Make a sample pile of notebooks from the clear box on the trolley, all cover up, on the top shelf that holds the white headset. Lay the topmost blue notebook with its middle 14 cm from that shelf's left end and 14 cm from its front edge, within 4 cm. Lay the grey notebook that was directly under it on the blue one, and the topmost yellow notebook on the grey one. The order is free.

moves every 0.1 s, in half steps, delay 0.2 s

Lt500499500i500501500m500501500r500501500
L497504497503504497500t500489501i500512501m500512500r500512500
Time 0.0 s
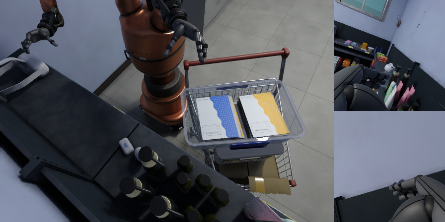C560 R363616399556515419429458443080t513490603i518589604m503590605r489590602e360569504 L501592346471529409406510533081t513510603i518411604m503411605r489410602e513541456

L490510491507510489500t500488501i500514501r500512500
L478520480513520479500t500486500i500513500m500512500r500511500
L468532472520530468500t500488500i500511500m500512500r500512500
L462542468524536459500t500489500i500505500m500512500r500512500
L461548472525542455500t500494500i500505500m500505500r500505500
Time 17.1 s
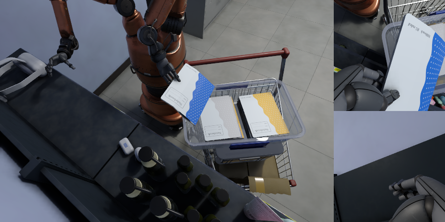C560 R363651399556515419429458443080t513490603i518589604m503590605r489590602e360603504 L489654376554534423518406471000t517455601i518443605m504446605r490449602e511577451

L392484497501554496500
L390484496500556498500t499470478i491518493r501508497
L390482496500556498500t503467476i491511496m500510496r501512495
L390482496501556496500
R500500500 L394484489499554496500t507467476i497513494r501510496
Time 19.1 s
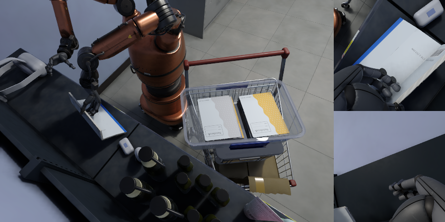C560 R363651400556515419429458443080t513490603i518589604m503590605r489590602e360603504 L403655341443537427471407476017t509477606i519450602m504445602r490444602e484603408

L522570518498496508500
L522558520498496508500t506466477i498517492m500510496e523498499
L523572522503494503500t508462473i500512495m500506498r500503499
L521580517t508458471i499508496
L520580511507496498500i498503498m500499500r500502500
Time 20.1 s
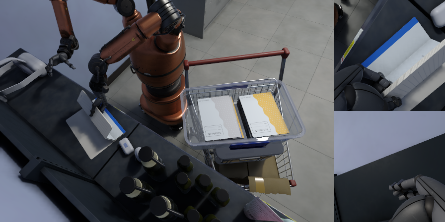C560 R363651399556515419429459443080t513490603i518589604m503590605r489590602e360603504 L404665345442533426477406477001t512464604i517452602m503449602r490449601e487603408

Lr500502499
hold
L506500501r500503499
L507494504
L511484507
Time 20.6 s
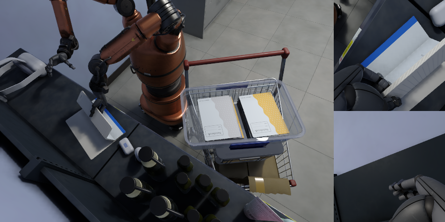C560 R363651399556515419429458443080t513490603i518589604m503590605r489590602e360603504 L405665345442533426477406477001t513464604i516452602m505449603r489449601e487602408

L512474511
L513466515
L514462520t506465476m499509495r501504499
L517464523
L518466527
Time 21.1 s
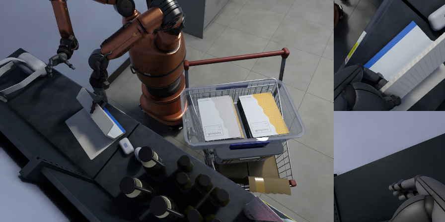C560 R363651399556515419429458443080t513490603i518589604m503590605r489590602e360603504 L407658347442532425477405477000t513463603i516451602m504449603r489449601e491598412

L521468532
L525468535i501517492r500503499
L526472537
L527476541
L530478544t506467477i503519490m501508496r500499500
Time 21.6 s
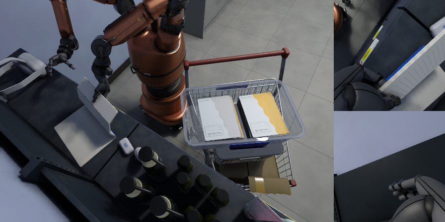C560 R363651399556515419429458443080t513490603i518589604m503590605r489590602e360603504 L413650355442532425477405477000t513462603i514450602m503450603r490450601e497590421

L532478549
L529478550500496500500
L529476550500492500500t504467478i499518491r500503499
L527474550500490500500m501509496r500505498
L527470550500490500500
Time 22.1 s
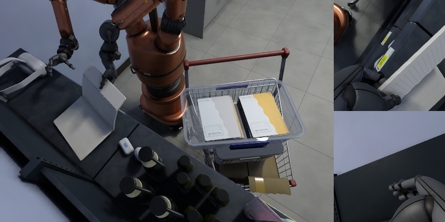C560 R363651399556515419429458443080t513490603i518589604m503590605r489590602e360603504 L422643369445532423478405476000t514462603i519451602m503449602r490449601e503582434

L524464547500490500500
L519458540
L515452532500496500500
L512448526
L508456518
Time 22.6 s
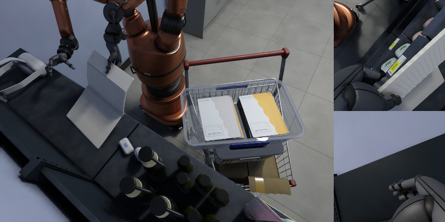C560 R363651399556515419429458443080t513490603i518589604m503590605r489590602e360603504 L428633381450532419480405475000t514463603i521451602m504449602r489449601e507577449

L505468512
L502482507
hold
hold
R507504504506494501500 L500500500500500502500t503467479i496518491m500510495r501504499
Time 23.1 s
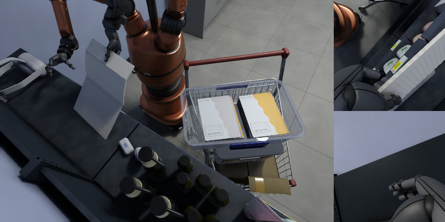C560 R363651399556515419429458443080t513490603i518589604m503590605r489590602e360603504 L429626384451532419480405475000t514463603i521451602m504449602r489449601e508576454

R517510508512488501500
R530518513520480501500
R539526516528472503500 Li500520490r500501500
R543528517532468504500
R543528517534468504500
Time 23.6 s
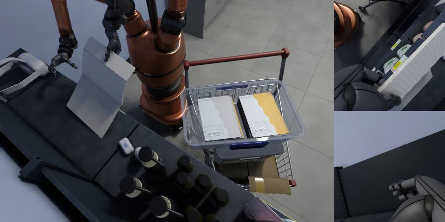C560 R368655402565525428437465431080t513490603i518589604m503590605r489590602e362601505 L429626383450532419480405475000t513462604i516450602m503450602r490451601e508576454

R545530519534468504500 Lt504468479r500499500
R545530519534468504500
R543530517534468504500
R544528513532470504500 Li501520489r501503499
R542524504526476504500 Lt503469480r500502499
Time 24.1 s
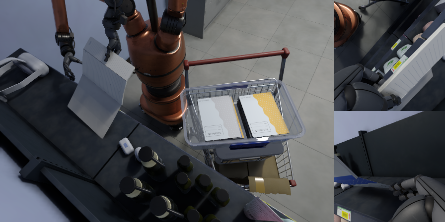C560 R381664408581546465465492407080t513490603i518589604m503590605r489590602e365597504 L429626383450532419480405475000t513462604i516450602m503450602r490449601e508576454

R537518492518484502500
R532512479510490500500
R530506470
R529504466
R526502467
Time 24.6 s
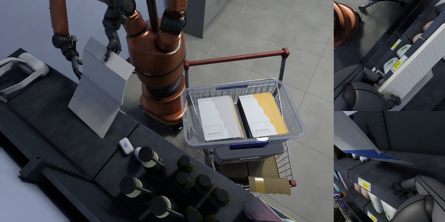C560 R390669406584551483478505403080t513490603i518589604m503590605r489590602e368598496 L429626383450532419480405475000t513462604i516451602m503450602r490450601e508576454

R519502474
R512500482
R506500491 Li501521489m501510495r500501500
hold
hold
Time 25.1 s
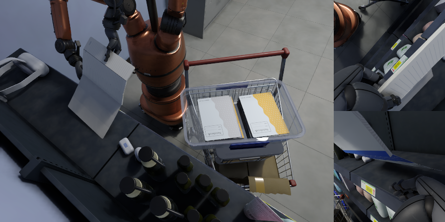C560 R395670399584551484478505403080t513490603i518589604m503590605r489590602e368600491 L429627383450532419480405475000t513462604i516451602m504450602r490450601e508576454

Lr500500501
R500500500
R494500492 Li501521488m500510494r500499500
R483498484 Lr500497500
R474498473
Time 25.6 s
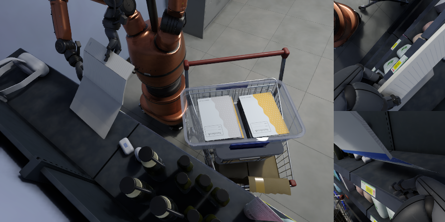C560 R395670398584551483478505403080t513490603i518589604m503590605r489590602e368600491 L429626383450532419480405475000t512462604i516451602m504450602r489449602e508576454

R467496465498502500500 Li500520489m500510495r500504499
R464494461 Lr501506498
R461490458498500500500
R461482456499500498500 Lt504468480r501500500
R463472456497500497500
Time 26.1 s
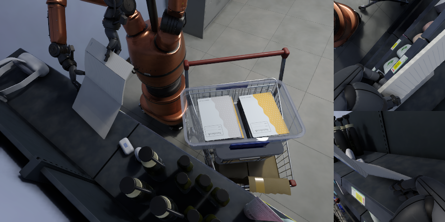C560 R386668389584551483477504403080t513490603i518589604m503590605r489590602e368606484 L429626383450532419481405475000t512463604i518451602m504450602r490449601e508576454

R467460459497500497500 Lr500501500
R472450464497498497500
R478438470497500497500
R485432478497500497500
R497426489495500497500
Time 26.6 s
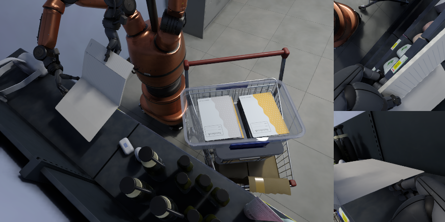C560 R378657378586548482478502402080t513490603i518589604m503590605r489590602e369610477 L429627383450532419481405475000t513463604i519451602m504450602r490448602e508576454

R505424497
R513424507497498497500 Lt505468479i498520488m500511494r499500500
R519428515497498497500
R525434523497500497500
R532436528497500497500
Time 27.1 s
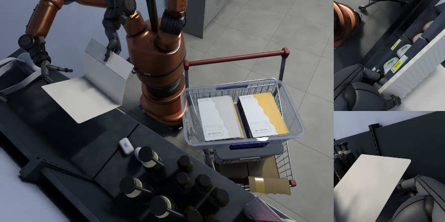C560 R379639377587546481479500402080t513490603i518589604m503590605r489590602e373604480 L429626383450532419481405475000t513463604i518451602m504450602r490448602e508576454

R537444536
R540452540497498497500
R543458545
R545468546e525458549
R545476546496500499500e526462547
